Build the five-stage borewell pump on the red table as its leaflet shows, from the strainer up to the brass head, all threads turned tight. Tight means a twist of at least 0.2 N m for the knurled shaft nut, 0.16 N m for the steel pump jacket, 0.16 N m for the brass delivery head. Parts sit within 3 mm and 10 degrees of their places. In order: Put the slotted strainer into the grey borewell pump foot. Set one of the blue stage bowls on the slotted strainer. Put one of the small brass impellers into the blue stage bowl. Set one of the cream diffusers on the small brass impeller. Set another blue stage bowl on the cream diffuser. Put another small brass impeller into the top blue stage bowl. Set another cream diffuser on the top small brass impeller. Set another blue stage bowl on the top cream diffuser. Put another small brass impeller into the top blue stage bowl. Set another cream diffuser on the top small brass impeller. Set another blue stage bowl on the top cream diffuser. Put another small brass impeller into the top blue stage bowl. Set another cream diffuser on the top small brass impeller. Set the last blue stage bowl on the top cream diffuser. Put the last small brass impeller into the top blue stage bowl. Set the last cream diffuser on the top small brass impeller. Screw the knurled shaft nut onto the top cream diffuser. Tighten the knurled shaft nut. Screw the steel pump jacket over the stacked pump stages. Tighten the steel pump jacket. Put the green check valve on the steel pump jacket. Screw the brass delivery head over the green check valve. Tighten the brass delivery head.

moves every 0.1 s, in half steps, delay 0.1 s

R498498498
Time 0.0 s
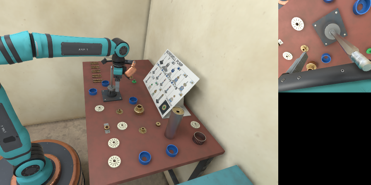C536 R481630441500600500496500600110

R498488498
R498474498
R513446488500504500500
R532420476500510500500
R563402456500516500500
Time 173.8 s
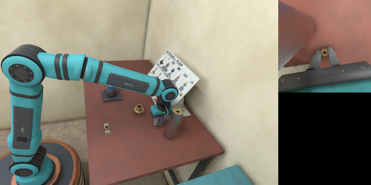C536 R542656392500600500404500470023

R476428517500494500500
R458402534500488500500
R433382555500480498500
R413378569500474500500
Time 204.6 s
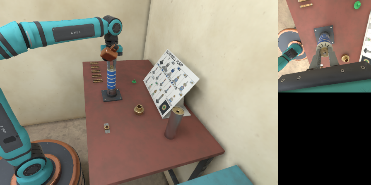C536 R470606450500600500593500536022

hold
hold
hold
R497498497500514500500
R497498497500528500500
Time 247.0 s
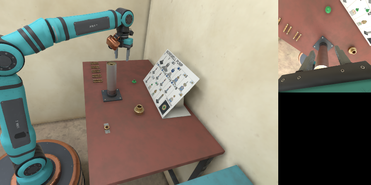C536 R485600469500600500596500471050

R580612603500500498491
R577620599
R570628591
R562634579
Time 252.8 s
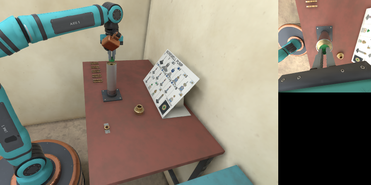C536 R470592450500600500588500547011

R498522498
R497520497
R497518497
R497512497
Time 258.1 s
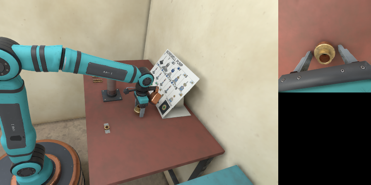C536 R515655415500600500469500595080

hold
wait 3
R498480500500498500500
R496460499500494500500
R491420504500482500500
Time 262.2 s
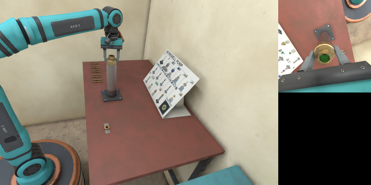C536 R470596450500600500401500485057

R496498499500654500500
R496498499500654500500
R496498499500654500500
R498498500500654500500
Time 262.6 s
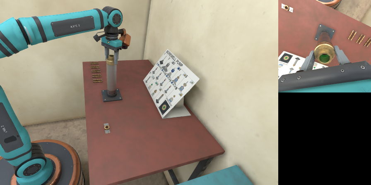C536 R470596450500600500428500569057

R498498500500654500500
R498498500500654500500
R498498500500654500500
R498498500500654500500
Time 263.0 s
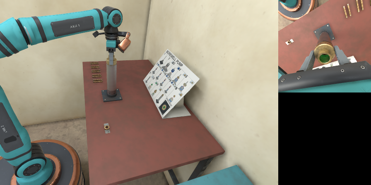C536 R470596450500600500501500600057

R498498500500654500500
R498498500500654500500
R498498500500654500500
R498498500500654500500
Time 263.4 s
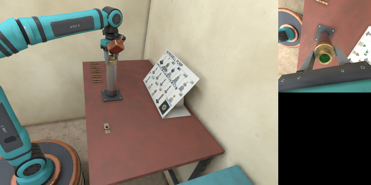C536 R470596450500600500574500567057

R498498498500654500500
R498498498500654500500
R498498498500646500500
R498498498500608500500
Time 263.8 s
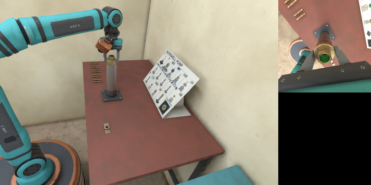C536 R470596450500600500600500491057

hold
R498498500500526500500
hold
hold
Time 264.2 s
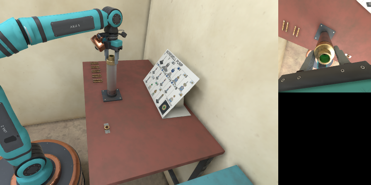C536 R470596450500600500585500447057

hold
R498496498
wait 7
R498496498500500500510
R498498498
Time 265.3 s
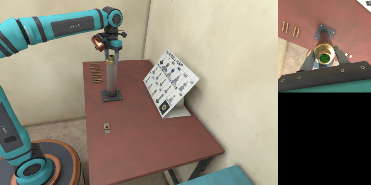C536 R470596450500600500584500446057

hold
R497498497500472500500
R496498499500432500500
R496498499500392500500
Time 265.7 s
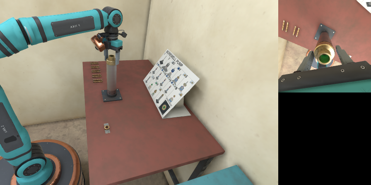C536 R470596450500600500587500451067

R498500500500366500500
R498500498500356500500
R498498498500350500500
R497498497500350500500
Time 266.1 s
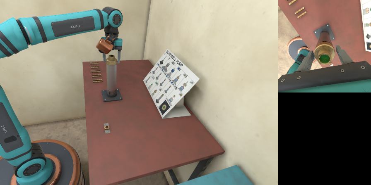C536 R470597450500600500598500517067

R497496497500350500500
R498498498500350500500
R498496498502350500500
R498498498502350500500
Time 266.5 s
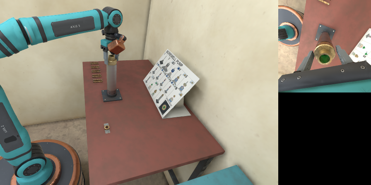C536 R470596450500600500555501583067

R498496498502350500500
R497498497500350498500
R497498497500350498500
R497498497500350498500
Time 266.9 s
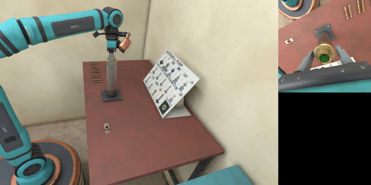C536 R470596450500600500478500597067

R498496498500350500500
R498496498502350500500
R498498498502350500500
R498498498502350500500
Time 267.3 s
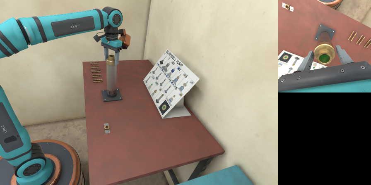C536 R470596450500600500414500551067

R498498498500350500500
R498498500500350500500
R498498500500350500500
R498496498500350500500
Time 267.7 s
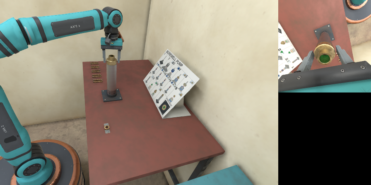C536 R470597450500600500404500473067

R497496497500350500500
R497496497500350500500
R497498497500366500500
R498498498500408500500
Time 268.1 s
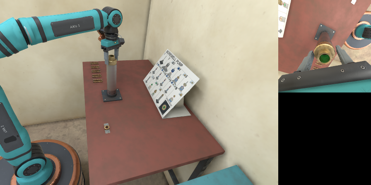C536 R470596450500600500453500412067

R498498498500450500482
hold
hold
hold
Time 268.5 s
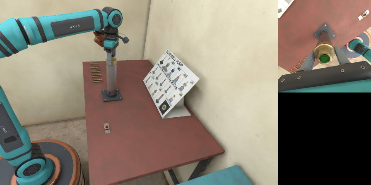C536 R470596450500600500482500402057

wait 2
R498498498500544500500
R498498498500588500500
R498498498500626500500
R498498498500640500500
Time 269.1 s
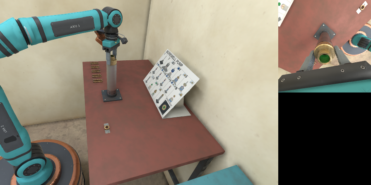C536 R470596450500600500458500409057

R498498498500644500500
R498498498500644500500
R498498498500644500500
R498498498500646500500
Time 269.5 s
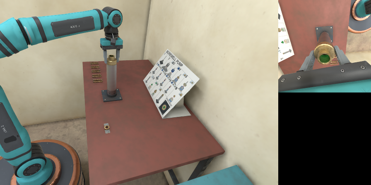C536 R470596450500600500407500464057

R498498498500646500500
R498498498500646500500
R498498498500646500500
R498498498500646500500
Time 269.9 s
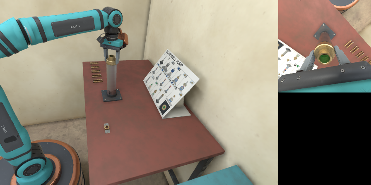C536 R470597450500600500409500540057

R497498497500646500500
R497498497500646500500
R497498497500644500500
R498498498500644500500
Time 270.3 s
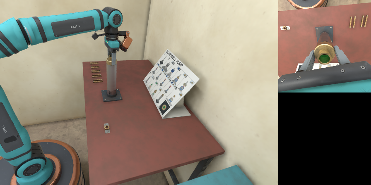C536 R470597450500600500464500593057

R498498498500646500500
R498498498500646500500
R498498498500646500500
R498498498500646500500
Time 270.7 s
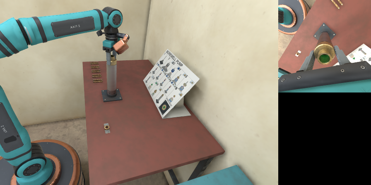C536 R470597450500600500541500591057

R498498498500646500500
R498498498500646500500
R498498500500646500500
R498498500500644500500
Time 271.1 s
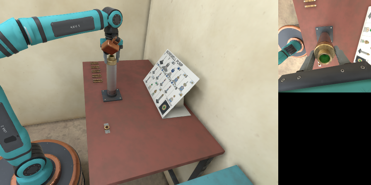C536 R470597450500600500593500536057

R498498500500644500500
R498498498500638500500
R498498498500602500500
R498498498500560500500
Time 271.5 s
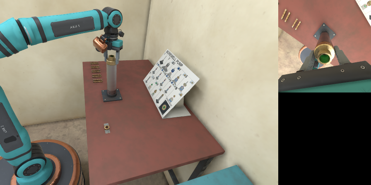C536 R470597450500600500592500461057

hold
hold
hold
hold
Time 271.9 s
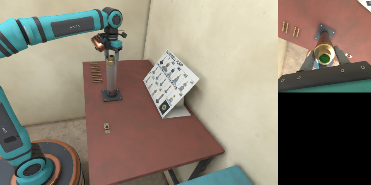C536 R470597450500600500584500446057

R498498500500500500510
hold
hold
hold
R497496497500492500500
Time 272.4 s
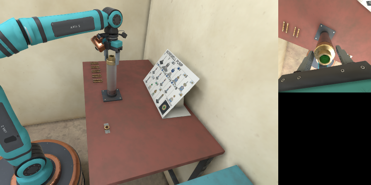C536 R470597450500600500584500446067

R497496497500456500500
R497496497500412500500
R498498498500376500500
R498498498500358500500
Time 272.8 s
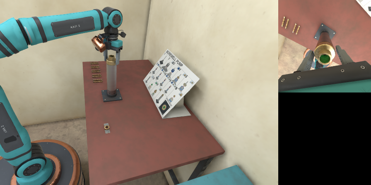C536 R470597450500600500592500461067

R498498498500352500500
R498498498500350500500
R497496497500350500500
R498498498500350500500
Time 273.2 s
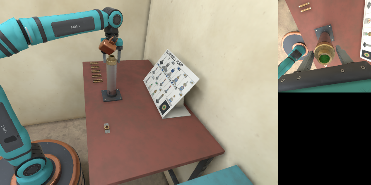C536 R470597450500600500593501537067

R497496497502350498500
R498498498502350498500
R497498497502350498500
R498498498500350500500
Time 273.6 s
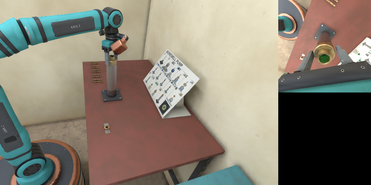C536 R470597450500600500538500593067

R498498498500350500500
R498496498500350500500
R498496498500350500500
R497496497502350500500
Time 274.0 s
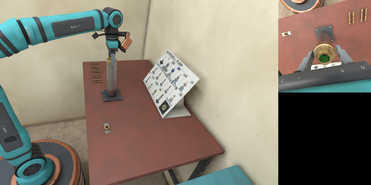C536 R470597450499600500459500591067

R497498497502348500500
R498498498502348500500
R498498498502350498500
R498498500500350500500
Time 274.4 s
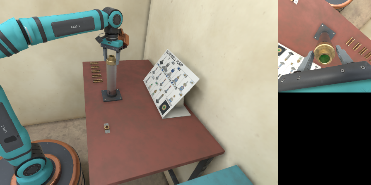C536 R470597450500600500405500532067

R498498498500350500500
R498498498500350500500
R498498498502350500500
R497496497502350500500
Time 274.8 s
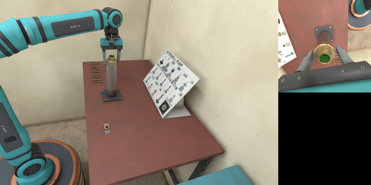C536 R470597450500600500411500454067

R497496497500352500500
R498496498500386500500
R498498498500430500482
hold
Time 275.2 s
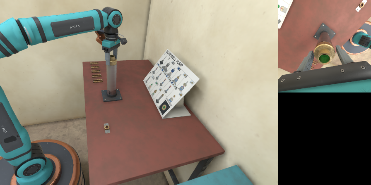C536 R470597450500600500469500405067

hold
hold
hold
hold
R498498498500544500500
